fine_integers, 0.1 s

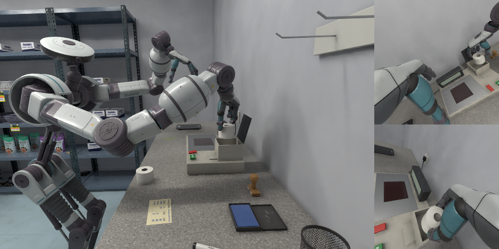R 906 -226 216, -9 5 -99, 71 70 -3, 42, tips 22 14 153, 22 98 155, 9 55 79. L 710 71 421, 0 0 -100, -100 0 0, 119, tips 21 14 152, 30 -130 154, 6 -130 154. Camera 731 -1097 419, 0 98 -22, 100 0 -3
90604,-22571,21554,-11813,-27999,-126,4198,2191,1423,15319,2195,9824,15474,884,5498,7940,71010,7064,42141,22211,-22196,6,11900,2136,1351,15194,2993,-12961,15359,579,-13013,15447

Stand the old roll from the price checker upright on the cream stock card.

87301,-26164,22955,-11774,-27977,-145,2716,2256,3182,15132,2378,8148,15282,886,5477,7950,70944,6982,42183,22220,-22197,9,11900,2137,1351,15194,2993,-12961,15359,579,-13013,15447
